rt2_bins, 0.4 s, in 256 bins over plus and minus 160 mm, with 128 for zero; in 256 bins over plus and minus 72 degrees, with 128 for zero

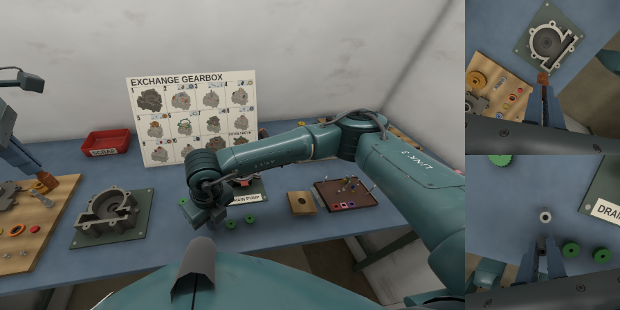R 329 8 897, -1 -1 -100, 54 -84 0, 12. L 391 328 1101, 1 0 -100, -91 -42 -1, 5. Base. Head -9 45. Camera 110 -12 1355, 70 -11 -70, -15 -99 0

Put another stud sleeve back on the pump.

0 141 112 173 129 129 143 255 128 128 128 128 128 128 255 128 128 128 128 128
